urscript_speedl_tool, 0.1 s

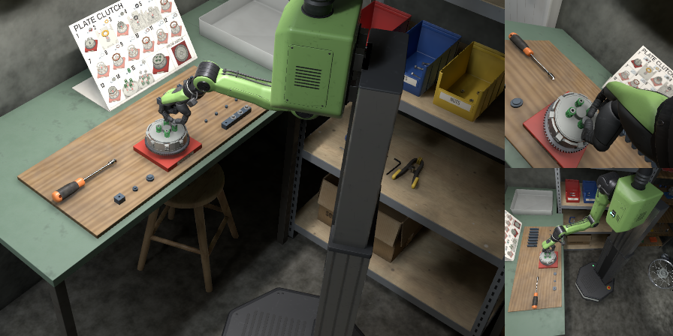R -184 1350 1613, 0 100 0, -90 0 43, 0, tips 18 35 106, 19 55 108, 7 45 63, -10 43 56. Base. Camera 2317, 3 69 73, 100 -4 0

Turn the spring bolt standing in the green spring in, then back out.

speedl(in_tool([0.000, 0.000, 0.000, 0.00, 0.00, 0.00]), a=5)
rq_move(246)
set_thumb([-0.010, -0.030, 0.010])
set_index([0.000, 0.036, 0.010])
set_middle([0.000, -0.005, 0.011])
set_ring([0.000, -0.005, 0.011])
set_base([0.000, 0.000, 0.00])
